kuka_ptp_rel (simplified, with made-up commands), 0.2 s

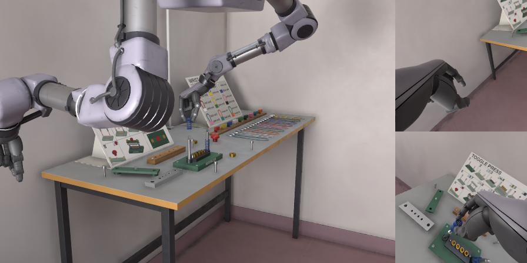R joints -41 56 115 45 -30 16, 310 -414 191, -7 18 -98, 99 16 -4, 6, tips 15 32 124, 22 60 126, 5 45 63, -12 43 56, -28 41 51. L joints -23 22 119 31 -57 -4, 354 300 181, -4 -14 -99, -97 26 0, 15, tips 15 -25 124, 22 -67 126, 5 -44 74, -11 -40 66, -27 -38 59. Torso joints 674. Base. Camera -472 891 496, 48 -85 -23, -87 -50 0

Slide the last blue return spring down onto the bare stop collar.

R: PTP_REL {A1 1.31, A2 -2.14, A3 -1.25, A4 1.31, A5 -1.00, A6 -3.27}
R: GRIP(0.0)
L: PTP_REL {A1 0.01, A2 -0.06, A3 0.00, A4 -0.03, A5 -0.02, A6 -0.03}
SET_base({forward 0.0, left 0.4, turn_left 0.00})
